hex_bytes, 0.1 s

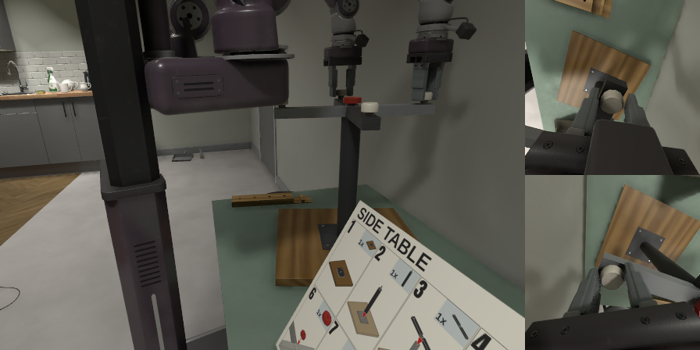R 384 77 789, -1 100 -1, -88 -1 -48, 37. L 226 77 968, 0 100 0, 99 0 15, 40. Base. Camera 478, -1 32 95, 100 4 0

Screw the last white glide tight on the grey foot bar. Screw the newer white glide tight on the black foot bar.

801804800800800800AEE800800800800800800B1D800800800
